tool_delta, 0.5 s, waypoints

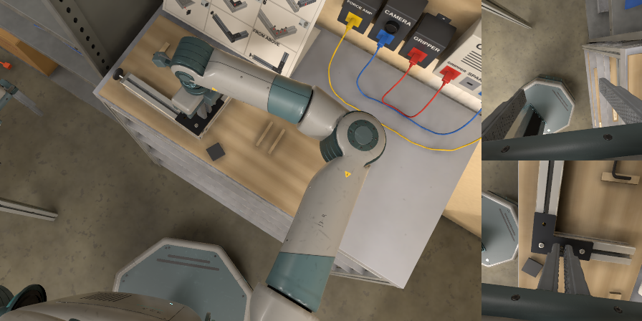R -80 936 357, 1 100 -1, 57 0 82, 9. L -479 827 257, 0 100 0, 56 0 83, 128. Base. Camera 1867, 1 97 24, 100 -1 0

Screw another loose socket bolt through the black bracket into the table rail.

R500500508500501499491 L500500500 B500500500
